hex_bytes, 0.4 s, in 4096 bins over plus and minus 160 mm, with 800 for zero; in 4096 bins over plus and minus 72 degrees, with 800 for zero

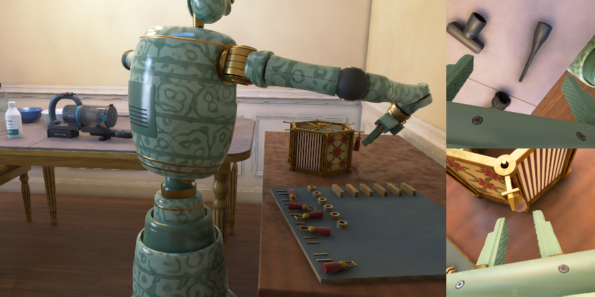R 489 312 1319, -52 77 37, 59 1 80, 31. L -134 194 1882, 1 100 0, 15 0 -99, 110. Base. Camera 435, 0 25 97, 100 -1 0

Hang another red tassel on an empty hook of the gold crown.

67B6E26A882361C9D8B6E800800800800800800000800800800
